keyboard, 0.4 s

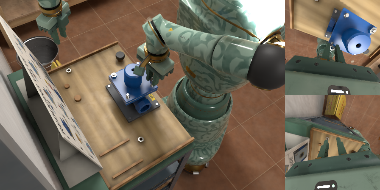R -254 751 704, 0 100 1, 45 -1 89, 27. L 65 749 534, -1 100 0, -67 0 74, 16. Base. Camera 898, 4 84 53, 100 -4 0

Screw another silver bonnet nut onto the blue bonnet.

L> f12 w1 x16
